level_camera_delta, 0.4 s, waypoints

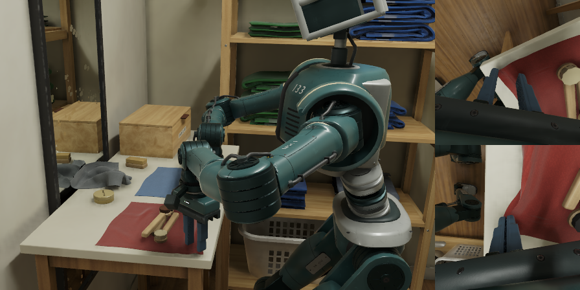R -12 528 1108, -1 100 1, -97 -1 -24, 1. L -39 516 906, 1 100 1, -70 0 71, 30. Base. Camera 542, 1 30 95, 100 -2 0

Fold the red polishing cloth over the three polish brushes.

R500503500500500500499 L499509508499501500500
